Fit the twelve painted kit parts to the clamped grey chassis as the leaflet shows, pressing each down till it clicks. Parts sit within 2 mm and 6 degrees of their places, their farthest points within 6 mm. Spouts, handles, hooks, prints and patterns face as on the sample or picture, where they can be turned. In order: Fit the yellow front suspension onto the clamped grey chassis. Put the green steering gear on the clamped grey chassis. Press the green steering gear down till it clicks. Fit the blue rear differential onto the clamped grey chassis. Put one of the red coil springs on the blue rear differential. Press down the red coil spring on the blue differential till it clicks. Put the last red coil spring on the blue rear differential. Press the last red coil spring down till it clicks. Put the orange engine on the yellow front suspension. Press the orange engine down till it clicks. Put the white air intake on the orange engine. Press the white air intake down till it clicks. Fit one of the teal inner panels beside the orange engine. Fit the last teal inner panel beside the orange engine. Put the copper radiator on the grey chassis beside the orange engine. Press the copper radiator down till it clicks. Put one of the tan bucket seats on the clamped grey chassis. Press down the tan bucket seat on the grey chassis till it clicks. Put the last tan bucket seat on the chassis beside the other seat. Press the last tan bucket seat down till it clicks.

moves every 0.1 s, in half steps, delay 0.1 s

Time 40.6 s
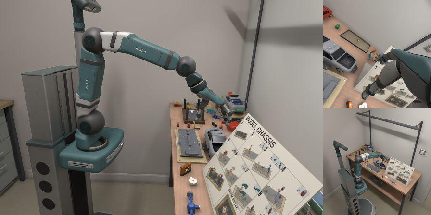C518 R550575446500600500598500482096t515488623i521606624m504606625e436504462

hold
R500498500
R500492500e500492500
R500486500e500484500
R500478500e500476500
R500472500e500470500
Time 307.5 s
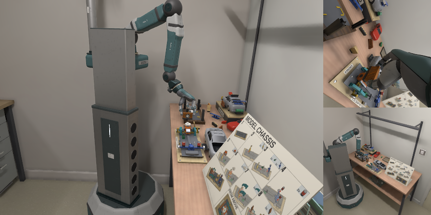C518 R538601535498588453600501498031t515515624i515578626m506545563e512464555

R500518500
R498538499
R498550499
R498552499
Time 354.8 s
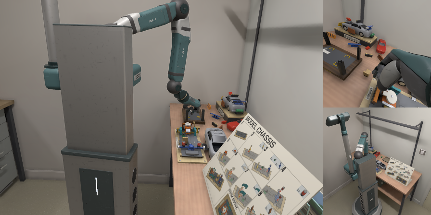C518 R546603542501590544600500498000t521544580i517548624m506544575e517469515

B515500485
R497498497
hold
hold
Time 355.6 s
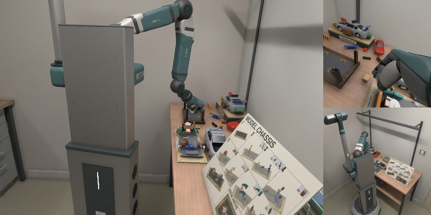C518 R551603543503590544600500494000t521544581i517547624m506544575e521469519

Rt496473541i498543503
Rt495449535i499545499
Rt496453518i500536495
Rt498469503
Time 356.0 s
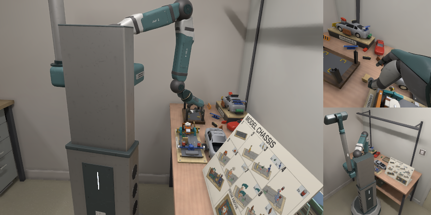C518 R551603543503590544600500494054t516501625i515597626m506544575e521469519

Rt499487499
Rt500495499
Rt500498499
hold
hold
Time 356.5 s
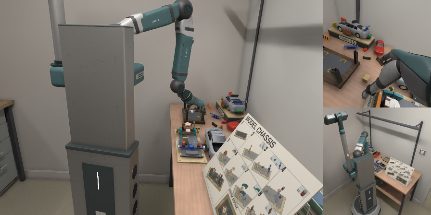C518 R551603543503590544600500494071t515489623i515605624m506544575e521469519

hold
hold
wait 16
R499524504t500514502i500487502
R498548506500498500500t500518502i500483502
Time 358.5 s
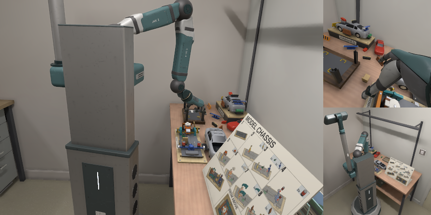C518 R551603543503590544600500494071t515488623i515605624m506544575e521469519

R498558506t500516501i500485501
R499552504t500511500i500490500
R499532502t500502500i500501500
Rt500506500i500495500m500500499
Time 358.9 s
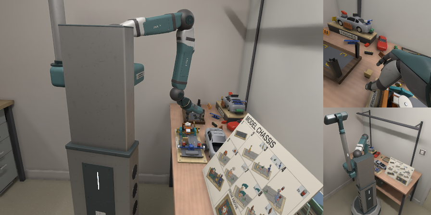C518 R550615545502590545600500495042t515508625i515586626m506544575e524481522

Ri500497500m501500500
Rt500504500i500497500
Rt500502500i500497500
Rt500505500i500494500m500500499
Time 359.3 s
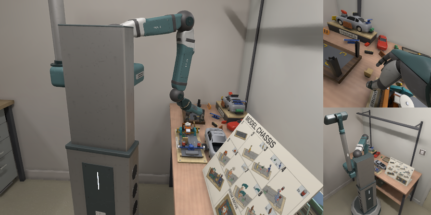C518 R550615545502590545600500495036t515512625i515583626m507544574e524481522

Rt500501500i500497500m499500500
Rt500506499i500495499m499500499
Rt500499500i500501500m500500501
Rt500498500i500502500
R503500503
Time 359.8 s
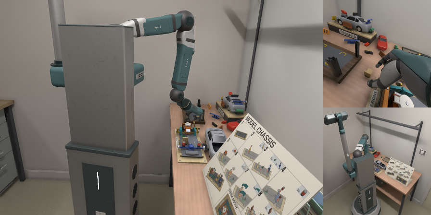C518 R550615545502590544600500495032t515515624i515580626m506544574e524481522

R517506514500498500500
R530514529497496500500
R530532529
R521548518500498500500
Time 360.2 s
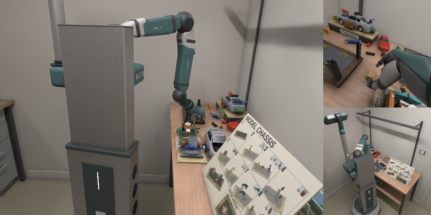C518 R554617549501590544600500497034t515513624i515581626m506544575e524482523

R509548508
R503538503
R500520500
hold
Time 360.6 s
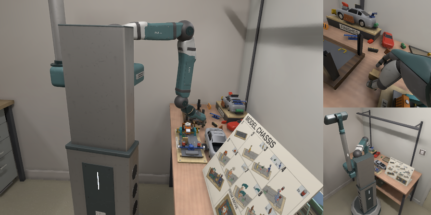C518 R556627550501590544600500497034t515513624i515581626m506544575e525492524

R501500498
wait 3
Rt500505500i500495500
hold
Rt500505500i500495500
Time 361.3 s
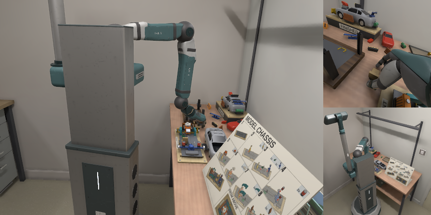C518 R556627550501590544600500497030t515515624i515578626m506544575e526493524

Rt500504500i500494500
Rt500504500i500494500
Rt500504500i500494500
Rt500504500i500494500
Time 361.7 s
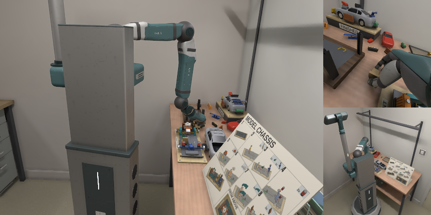C518 R556627550501590544600500497021t515521625i515571626m506544575e526493524

Rt500504500i500494500
Rt500506499i500493498m500500499
Rt501513497i502487496m500500497
Rt501519495i502482494
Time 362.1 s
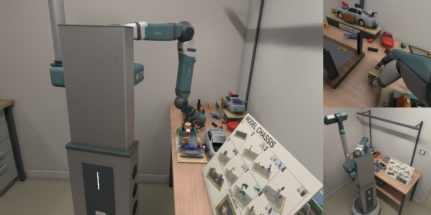C518 R556627550501590544600500497019t515522625i515568625m506544574e526493524

Rm500500497
Rt501519495i502482495m500500497
Rm500500497
Rm500500497
hold
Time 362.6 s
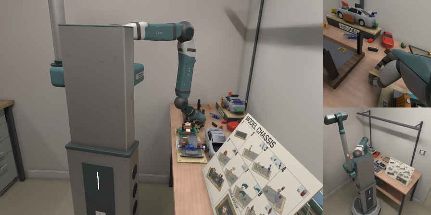C518 R556627550501590544600500497018t515523624i515568625m507544569e526493524

Ri503481494m500500497
R500492500
R500478500m500500497
R501458498
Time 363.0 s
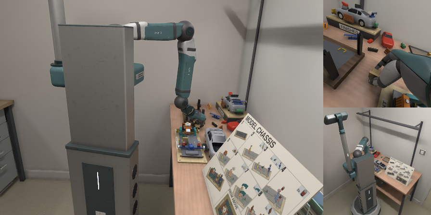C518 R556626550501590544600500497018t515523624i515568625m507544566e525492524

R501440493496498502500m500501497
R499432473485490503500
R497436439466480505500
R494442415454470510500
